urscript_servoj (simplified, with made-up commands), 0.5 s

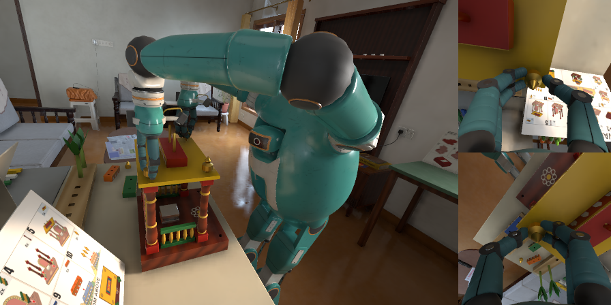R joints 105 63 -69 119 -73 92 -147, 378 -124 302, 2 2 -100, 68 74 2, 18, tips 0 -17 145, 12 17 146, -12 18 147. L joints 116 51 -90 84 -69 86 151, 515 118 298, 0 0 -100, -11 99 0, 25, tips 0 21 146, 12 -20 147, -12 -22 147. Torso joints 470. Base. Camera 541 579 539, -40 -83 -38, -92 38 12
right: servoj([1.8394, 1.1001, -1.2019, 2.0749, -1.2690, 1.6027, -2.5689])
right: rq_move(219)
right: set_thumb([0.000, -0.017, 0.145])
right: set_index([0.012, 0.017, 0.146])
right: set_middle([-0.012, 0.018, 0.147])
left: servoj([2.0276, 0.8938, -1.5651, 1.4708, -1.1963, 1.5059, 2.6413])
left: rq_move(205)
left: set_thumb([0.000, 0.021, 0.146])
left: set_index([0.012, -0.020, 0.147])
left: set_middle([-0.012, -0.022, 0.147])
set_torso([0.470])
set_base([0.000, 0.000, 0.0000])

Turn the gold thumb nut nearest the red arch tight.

right: servoj([1.8727, 1.1000, -1.2627, 2.0851, -1.2744, 1.5647, -2.1069])
right: rq_move(249)
right: set_thumb([0.000, 0.006, 0.134])
right: set_index([0.012, -0.001, 0.139])
right: set_middle([-0.012, -0.002, 0.139])
left: servoj([2.0253, 0.8934, -1.5650, 1.4727, -1.1980, 1.5028, 2.6382])
left: rq_move(246)
left: set_thumb([0.000, 0.001, 0.138])
left: set_index([0.012, -0.004, 0.141])
left: set_middle([-0.012, -0.006, 0.142])
